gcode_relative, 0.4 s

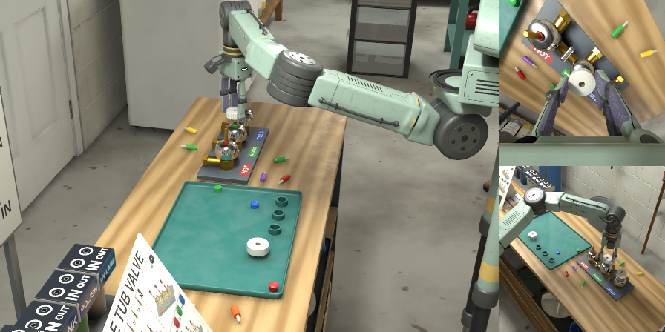R 774 -153 136, 0 0 -100, 78 -62 0, 43. Camera 205 1430 869, 28 -84 -47, -95 -32 1

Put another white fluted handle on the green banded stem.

G91 G1 X0.2 Y0.1 Z-9.9 A0.0 B0.0 C0.0 S33.7
